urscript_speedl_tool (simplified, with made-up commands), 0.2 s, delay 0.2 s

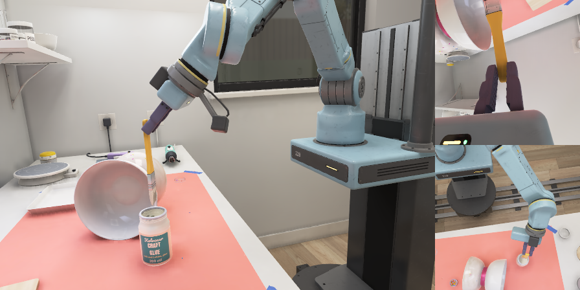R -119 71 504, -68 73 6, -9 -1 -100, 13. Camera 1078, -1 21 98, 100 5 0

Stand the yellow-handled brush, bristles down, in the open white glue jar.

speedl(in_tool([0.058, 0.000, 0.073, 0.00, 0.00, 0.00]), a=5)
rq_move(254)
